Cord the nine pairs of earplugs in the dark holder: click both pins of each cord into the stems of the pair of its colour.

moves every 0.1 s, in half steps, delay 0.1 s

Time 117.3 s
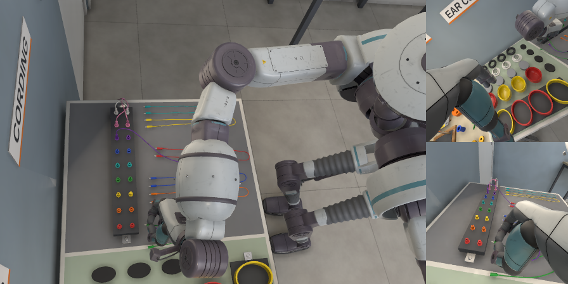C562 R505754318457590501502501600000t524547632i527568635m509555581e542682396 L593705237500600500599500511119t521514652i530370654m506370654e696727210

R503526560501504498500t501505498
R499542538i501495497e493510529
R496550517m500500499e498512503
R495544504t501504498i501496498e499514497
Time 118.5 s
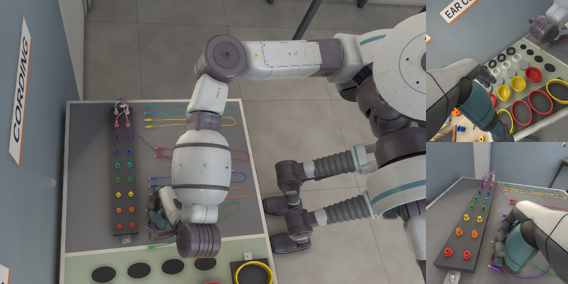C562 R504767327458591502504500600000t524546633i527569636m509556579e540689403 L593705237500600500599500511119t521514652i530370654m506370654e696727210

Rm500498509
Rm500498509
Rm500500507
Rm500501504
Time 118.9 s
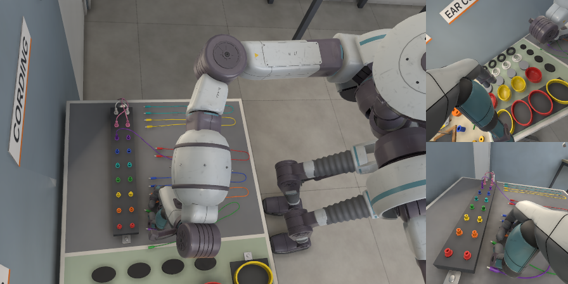C562 R504767327458591502504500600001t524543633i527574636m509553588e540689403 L593705237500600500599500511119t521514652i530370654m506370654e696727210

hold
hold
R503486499
R506468499
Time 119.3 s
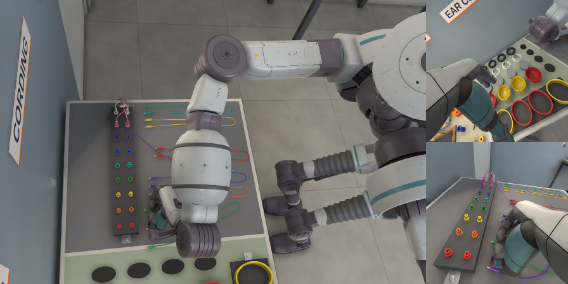C562 R505766327458591502504500600002t524542633i527574636m509554591e540688403 L592705237500600500599500511119t521514652i530370654m506370654e696727210

R511450495m500500501
R518444491m500500502
R532450471500502500500e509466475
R545466451500504500500e517462449
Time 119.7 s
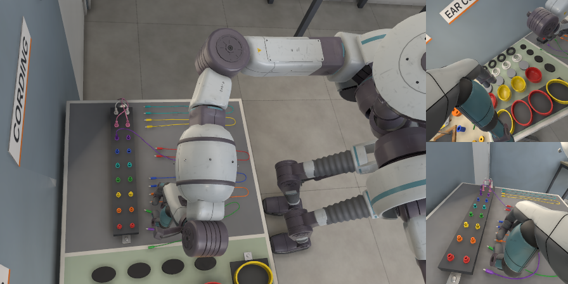C562 R508756324458591501505501600002t524542633i527574636m509554592e541682402 L592705237500600500599500511119t521514652i530370654m506370654e696727210

R548484443e520474438
R542498449501504498500e518488445
R528514468
R513524485
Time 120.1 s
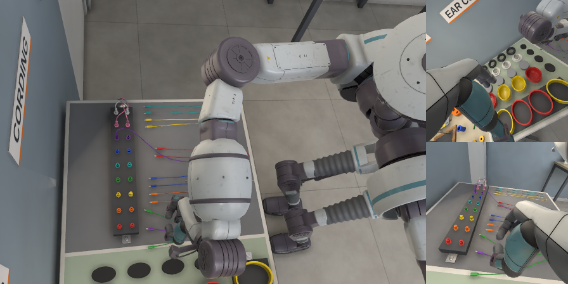C562 R517755314458591503507500600002t524542633i527574636m509554592e544679391 L593705237500600500599500511119t521514652i530370654m506370654e696727210

R503518495
hold
hold
hold
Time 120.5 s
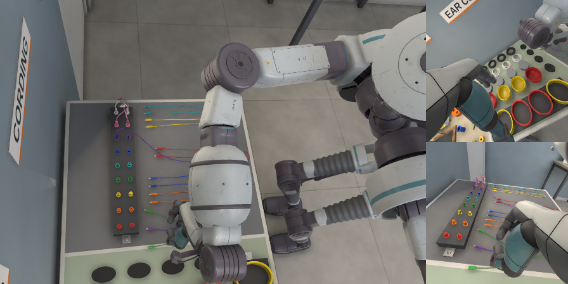C562 R518757314458591503507500600002t524542633i527574636m509554592e544680390 L592705237500600500599500511119t521514652i530370654m506370654e696727210

hold
R490504501
R480508501e497516505
R469512503e495526504
